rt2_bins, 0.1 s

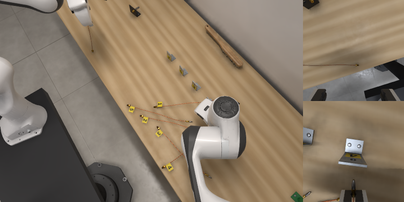R 705 -192 50, 12 3 -99, 23 -97 0, 5. L 534 467 211, 7 -6 -100, -33 -94 3, 80. Camera 402 -320 954, 16 37 -91, 83 -55 -8

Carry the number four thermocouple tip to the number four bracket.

0 128 128 127 128 128 128 255 128 128 128 128 128 128 0
